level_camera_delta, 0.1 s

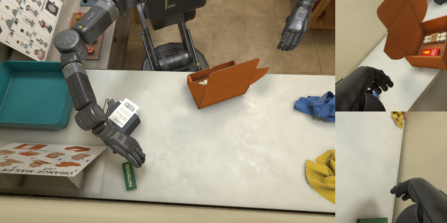R -183 841 168, -7 93 -36, 96 -3 -28, 95, tips 15 -8 124, 21 101 126, 4 102 125, -13 102 122, -28 101 104. L 444 776 628, -3 100 -8, 36 9 93, 66, tips 15 -6 124, 21 -87 125, 4 -87 125, -12 -88 122, -28 -90 109. Base. Camera 1709, -4 93 38, 100 4 0

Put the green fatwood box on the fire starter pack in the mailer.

R489499460495509502501t500500500m500500500r500500500l500500500 L500500500500500500501t500500500i500501501m500500500r500500500l500500500 B500500500
